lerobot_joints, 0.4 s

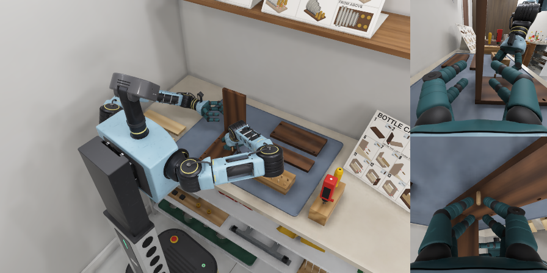R joints 94 43 -113 111 79 -42 -75, 478 -59 54, 25 41 -88, -84 54 2, 15, tips 19 -15 131, 19 15 131, -19 15 131, -19 -15 131. L joints 69 42 -101 67 15 60 146, 556 81 117, 14 -99 2, -99 -14 2, 40, tips 19 28 131, 19 -28 131, -19 -28 130, -19 28 131. Torso joints 720. Base. Camera -395 -849 1291, 47 53 -71, 69 -72 -8
{"right_j1.pos": 94.3, "right_j2.pos": 43.3, "right_j3.pos": -113.0, "right_j4.pos": 111.3, "right_j5.pos": 78.7, "right_j6.pos": -41.8, "right_j7.pos": -75.0, "right_grip.pos": 13, "right_thumb_x.pos": 18.5, "right_thumb_y.pos": -15.4, "right_thumb_z.pos": 131.2, "right_index_x.pos": 18.6, "right_index_y.pos": 15.5, "right_index_z.pos": 131.5, "right_middle_x.pos": -18.6, "right_middle_y.pos": 14.8, "right_middle_z.pos": 131.1, "right_ring_x.pos": -18.6, "right_ring_y.pos": -14.6, "right_ring_z.pos": 131.1, "left_j1.pos": 69.0, "left_j2.pos": 42.0, "left_j3.pos": -100.9, "left_j4.pos": 67.1, "left_j5.pos": 15.3, "left_j6.pos": 59.6, "left_j7.pos": 145.9, "left_grip.pos": 35, "left_thumb_x.pos": 18.9, "left_thumb_y.pos": 28.1, "left_thumb_z.pos": 130.7, "left_index_x.pos": 18.6, "left_index_y.pos": -27.8, "left_index_z.pos": 130.7, "left_middle_x.pos": -18.6, "left_middle_y.pos": -27.9, "left_middle_z.pos": 130.5, "left_ring_x.pos": -18.6, "left_ring_y.pos": 27.7, "left_ring_z.pos": 130.6, "t1.pos": 719.6, "forward.pos": 0.0, "left.pos": 0.0, "turn_left.pos": 0.0}

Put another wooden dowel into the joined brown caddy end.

{"right_j1.pos": 95.4, "right_j2.pos": 43.8, "right_j3.pos": -112.2, "right_j4.pos": 112.0, "right_j5.pos": 80.1, "right_j6.pos": -42.9, "right_j7.pos": -75.5, "right_grip.pos": 13, "right_thumb_x.pos": 18.5, "right_thumb_y.pos": -15.5, "right_thumb_z.pos": 131.2, "right_index_x.pos": 18.6, "right_index_y.pos": 15.2, "right_index_z.pos": 131.6, "right_middle_x.pos": -18.6, "right_middle_y.pos": 15.3, "right_middle_z.pos": 131.2, "right_ring_x.pos": -18.6, "right_ring_y.pos": -14.4, "right_ring_z.pos": 130.3, "left_j1.pos": 69.0, "left_j2.pos": 42.0, "left_j3.pos": -100.9, "left_j4.pos": 67.1, "left_j5.pos": 15.3, "left_j6.pos": 59.6, "left_j7.pos": 145.8, "left_grip.pos": 36, "left_thumb_x.pos": 18.9, "left_thumb_y.pos": 28.0, "left_thumb_z.pos": 130.6, "left_index_x.pos": 18.6, "left_index_y.pos": -27.9, "left_index_z.pos": 130.8, "left_middle_x.pos": -18.6, "left_middle_y.pos": -27.9, "left_middle_z.pos": 130.5, "left_ring_x.pos": -18.6, "left_ring_y.pos": 27.8, "left_ring_z.pos": 130.5, "t1.pos": 719.6, "forward.pos": 0.2, "left.pos": -0.1, "turn_left.pos": 0.0}
